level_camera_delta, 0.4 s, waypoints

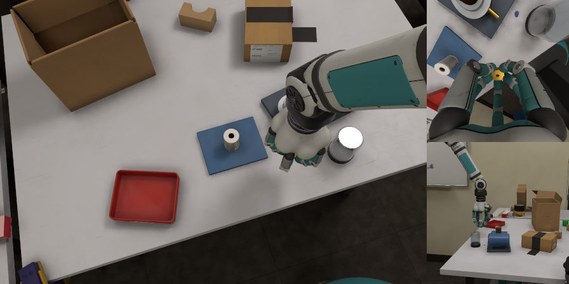R 118 696 267, 0 100 0, 15 0 -99, 20, tips 0 -19 147, 17 -6 147, 10 14 147, -11 15 146, -17 -6 146. Camera 791, -6 92 39, 100 6 0

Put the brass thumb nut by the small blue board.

R498566484500503500485t500514493i483507490m490482488r510484490l517506490
